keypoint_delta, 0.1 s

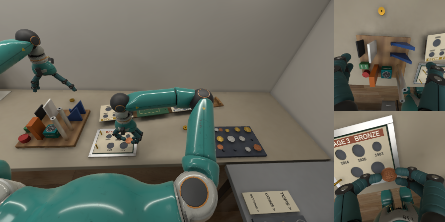R -141 597 419, 2 100 0, 100 -2 -10, 26, tips 0 -23 130, 12 20 131, -12 20 131. L -518 461 608, 0 100 0, 100 0 6, 126, tips 0 88 137, 12 -87 138, -12 -87 138. Base. Camera 651, 4 68 73, 100 -6 0

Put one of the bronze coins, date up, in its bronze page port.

R449501501512499498483500501t500505498i500495498m500496499 L500501499t500500499i500499499m500500501 B500500500
